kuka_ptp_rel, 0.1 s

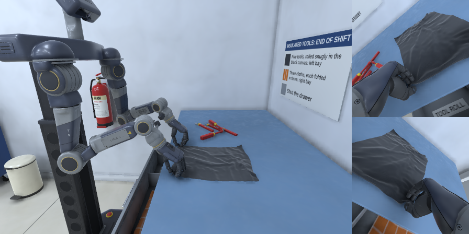R joints 0 2 -9 108 -2 -76 11, 442 -139 839, -7 7 -100, 100 0 -7, 15, tips 15 32 124, 21 61 125, 4 62 125, -13 61 122, -28 63 109. L joints 56 12 -79 107 1 -77 28, 443 109 840, -7 -7 -100, -100 0 7, 13, tips 15 -33 124, 21 -61 125, 4 -61 125, -12 -60 121, -27 -62 109. Torso joints 612. Base. Camera 535 -805 1282, -11 95 -30, 99 10 -4

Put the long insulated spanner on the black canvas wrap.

R: PTP_REL {A1 -0.01, A2 -0.20, A3 -0.01, A4 0.20, A5 -0.04, A6 -0.02, A7 0.01}
R: GRIP(23.7)
R: SET_thumb({thumb_x -0.1, thumb_y -1.4, thumb_z -0.1})
R: SET_index({index_x 0.0, index_y 1.3, index_z 0.0})
R: SET_middle({middle_x -0.1, middle_y 1.7, middle_z 0.0})
R: SET_ring({ring_x 0.0, ring_y 1.8, ring_z 0.0})
R: SET_little({little_x 0.0, little_y 1.3, little_z 0.0})
L: PTP_REL {A1 0.45, A2 -0.43, A3 -0.21, A4 0.21, A5 -0.24, A6 -0.05, A7 -0.36}
L: GRIP(22.5)
L: SET_thumb({thumb_x 0.0, thumb_y 1.5, thumb_z 0.0})
L: SET_index({index_x 0.0, index_y -1.3, index_z 0.0})
L: SET_middle({middle_x 0.1, middle_y -1.4, middle_z -0.1})
L: SET_ring({ring_x 0.0, ring_y -1.2, ring_z 0.0})
L: SET_little({little_x 0.2, little_y -2.6, little_z -0.2})
